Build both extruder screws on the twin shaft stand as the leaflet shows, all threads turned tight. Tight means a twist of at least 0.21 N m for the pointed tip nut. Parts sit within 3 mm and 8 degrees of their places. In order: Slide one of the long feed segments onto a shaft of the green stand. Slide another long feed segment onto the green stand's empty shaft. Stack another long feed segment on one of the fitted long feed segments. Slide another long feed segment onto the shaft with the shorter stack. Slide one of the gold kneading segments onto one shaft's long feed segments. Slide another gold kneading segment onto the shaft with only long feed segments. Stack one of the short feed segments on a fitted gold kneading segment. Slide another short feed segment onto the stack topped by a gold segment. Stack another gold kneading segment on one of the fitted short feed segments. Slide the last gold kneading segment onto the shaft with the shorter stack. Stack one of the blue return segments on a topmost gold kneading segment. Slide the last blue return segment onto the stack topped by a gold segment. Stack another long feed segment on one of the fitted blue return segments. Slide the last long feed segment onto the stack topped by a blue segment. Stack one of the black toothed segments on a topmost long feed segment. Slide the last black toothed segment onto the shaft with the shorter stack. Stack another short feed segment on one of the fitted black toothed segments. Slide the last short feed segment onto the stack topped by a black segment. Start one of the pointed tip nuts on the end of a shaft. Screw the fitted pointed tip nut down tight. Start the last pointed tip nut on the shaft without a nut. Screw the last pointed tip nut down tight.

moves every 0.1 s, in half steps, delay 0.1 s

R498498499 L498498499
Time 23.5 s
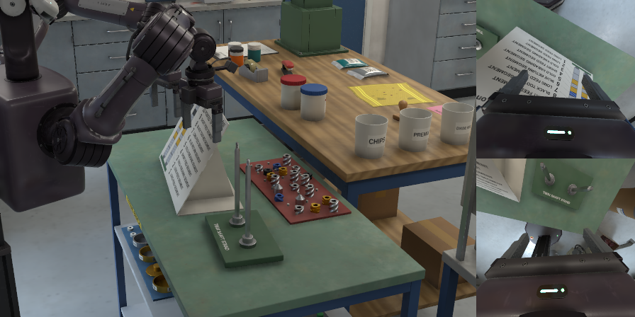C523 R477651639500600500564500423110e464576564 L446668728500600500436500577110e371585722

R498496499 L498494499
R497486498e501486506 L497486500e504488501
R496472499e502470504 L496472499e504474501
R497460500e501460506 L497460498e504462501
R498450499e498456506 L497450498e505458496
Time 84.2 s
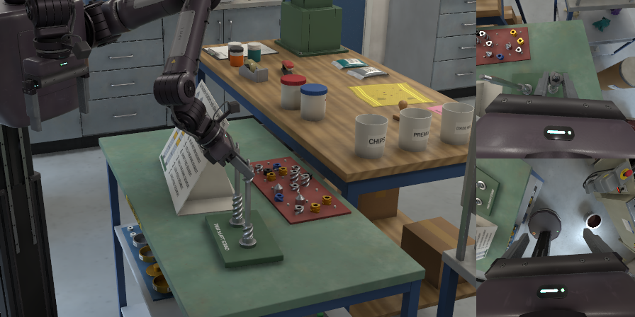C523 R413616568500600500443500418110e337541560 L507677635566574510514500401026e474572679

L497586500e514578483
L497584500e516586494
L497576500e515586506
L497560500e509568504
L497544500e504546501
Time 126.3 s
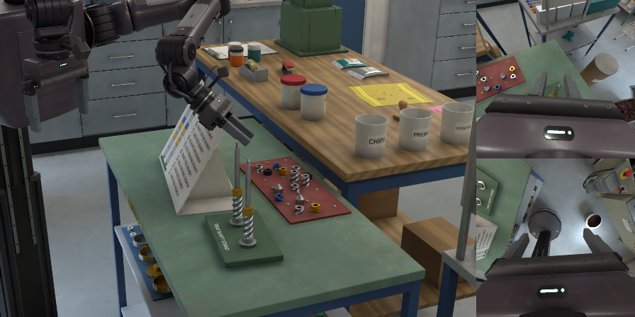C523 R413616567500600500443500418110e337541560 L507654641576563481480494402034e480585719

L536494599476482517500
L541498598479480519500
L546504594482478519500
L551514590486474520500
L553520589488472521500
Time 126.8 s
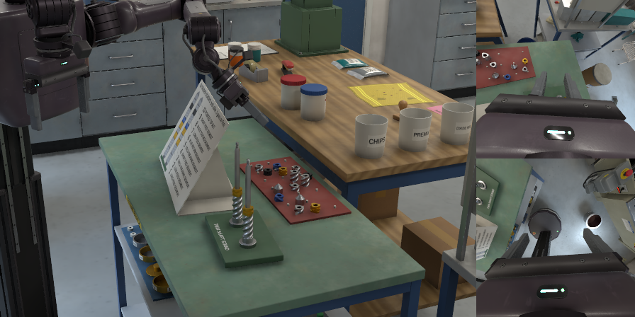C523 R413615568500600500443500418110e338541560 L518654667568570480501472404034e461595755

L551526587493472520500
L548532588496470519500
L544538587500468517500
L539542587503468517500
L536546584506468516500
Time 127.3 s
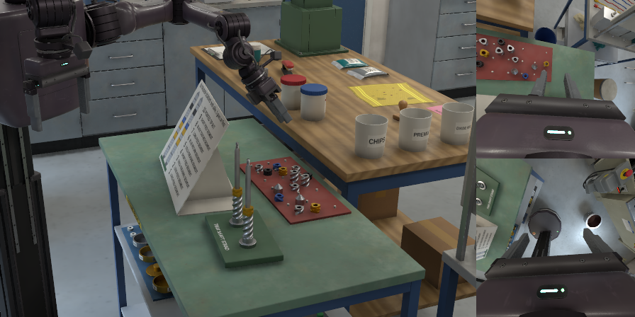C523 R414616568500600500443500418110e338541560 L532662692558581494533470411034e455598760

L532550584508468513500
L527554583509468511500
Re506500499 L523556582509466511500e528490474
L517558583510466510500
L516558585511466508500
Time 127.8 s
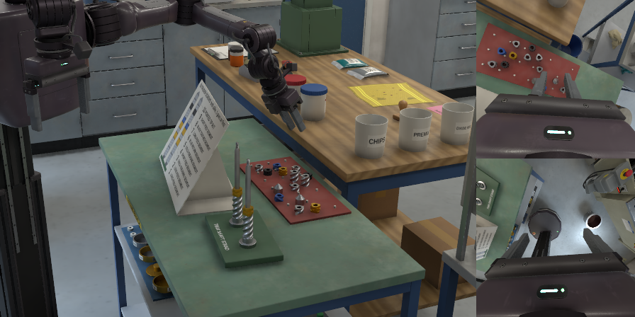C523 R414616568500600500443500418110e338541560 L542678715544588515563482424034e460597755

L508566589511468508500
L506564585510468507500
L503566586510470507500
L501566582511472505500
L497560574509474504500
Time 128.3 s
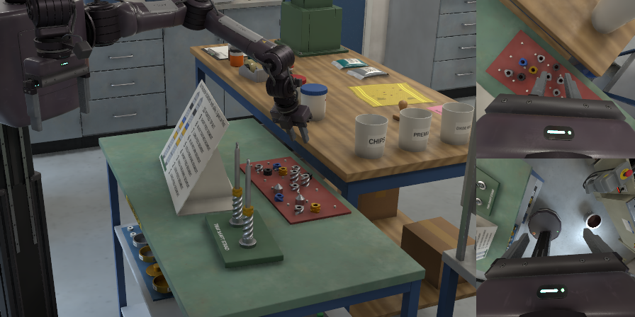C523 R414616568500600500443500418110e337541560 L545696739529589536584494446034e468598747

L495552563508478503500
L494538547506484502500
L494524533504488501500
L496510517
hold
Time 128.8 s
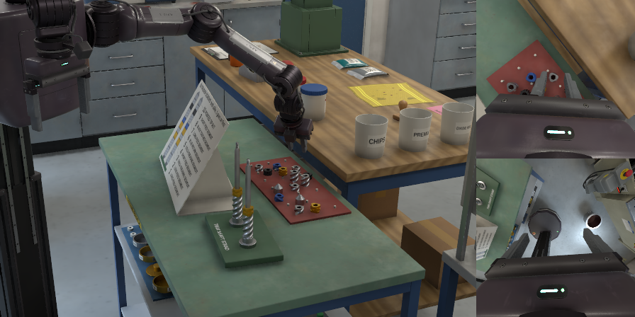C523 R414616568500600500443500418110e337541560 L545709755519587546593500463034e473605738

hold
hold
hold
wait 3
L497512498
L497528498
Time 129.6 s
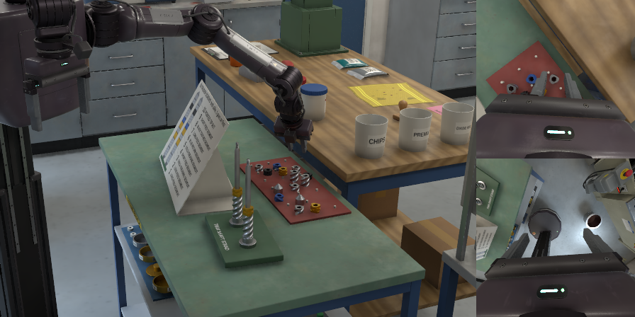C523 R414616568500600500443500418110e337541560 L545710755519586547593500463034e473605737

L497536500
L497538500
L496538499
L496536499
L496532499
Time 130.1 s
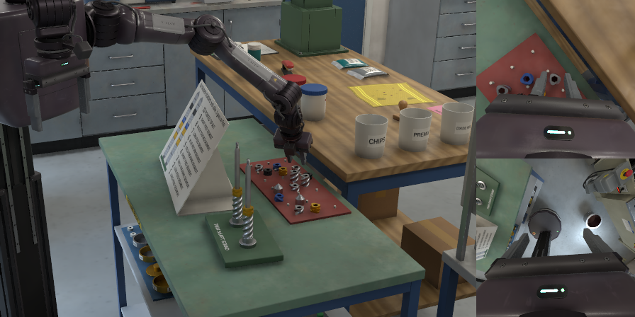C523 R414616568500600500443500418110e337541560 L545721755519586547593500463034e475612732

L496524499
L497512500
hold
hold
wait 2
L496496499500500500485
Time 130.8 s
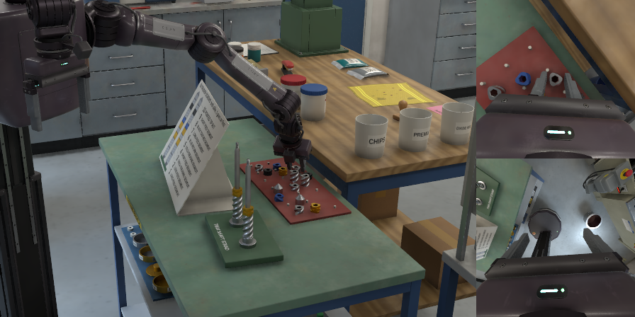C523 R414616568500600500443500418110e337541560 L545726755519587547593500463034e475617728

hold
hold
hold
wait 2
L498494499
L498474499
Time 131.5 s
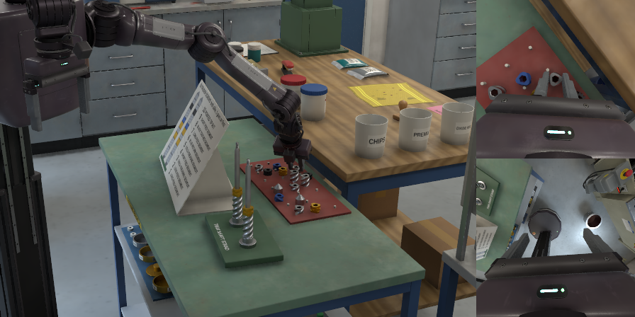C523 R414616568500600500443500418110e337541560 L545726755518587547593500463026e475616728

L497450498500500500490
L493430495
L494422488500504500500
L492430470500510500500
L491442450500516500500
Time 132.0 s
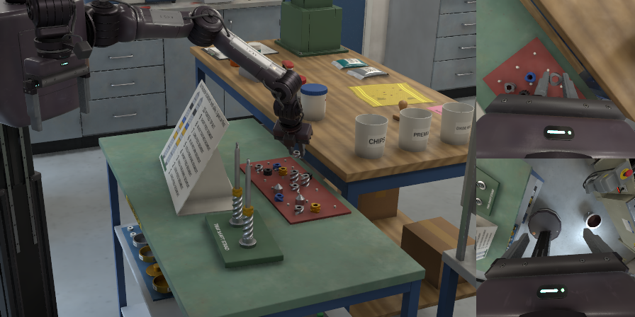C523 R414616568500600500443500418110e337541560 L545710753520587546592500461026e473607737

L491444430500522500500
L488442416500526500500
L486440412500528500500
L486440412500528500500
L484440412500526500500
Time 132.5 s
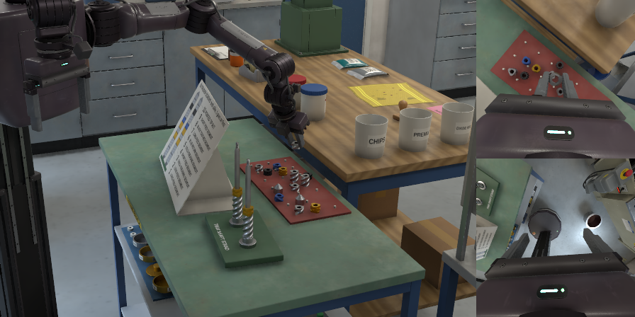C523 R414616568500600500443500418110e338541560 L542695732530587540580499441026e469600744

L482440411500526500500e507480490
L479442409500528500500
L476444409500528500500
L472448412502528501500
L467448411502528501500
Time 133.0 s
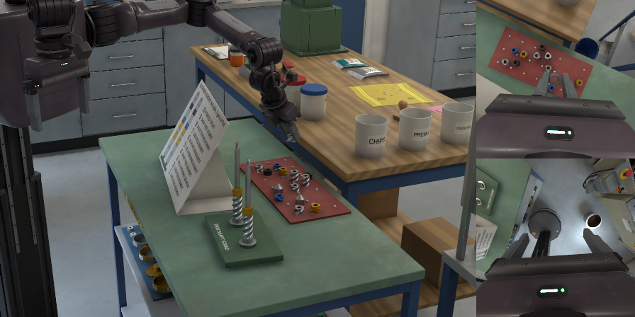C523 R414616568500600500443500418110e338541560 L537679707540587531562499422026e470595744

L461450409500528500500
L457452411500528500500e515470472
L451456414500528500500e515454464
L444460414500528500500e513452465
L436466418500528500500e511456464
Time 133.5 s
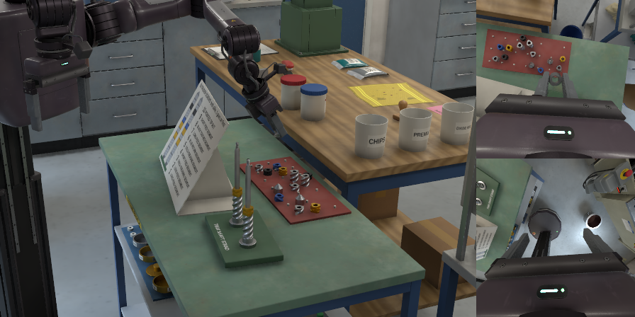C523 R414616568500600500443500418110e338541560 L526667683547586519538500408026e473588738

L432470423499528502500e509452460
L433478435499524502500e505458465
L439484447500520500500e504460463
L453490462500516500500e502470470
L468494475500510500500
